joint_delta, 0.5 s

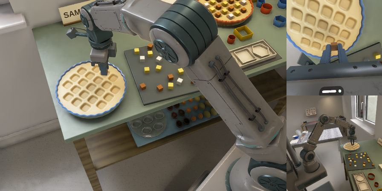R joints -18 40 -23 86 18 57 -47, 635 28 94, 0 0 -100, 60 -80 0, 16. Torso joints 456. Camera 107 407 829, 40 -43 -81, -73 -68 1

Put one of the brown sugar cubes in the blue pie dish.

R449645464253558612789499
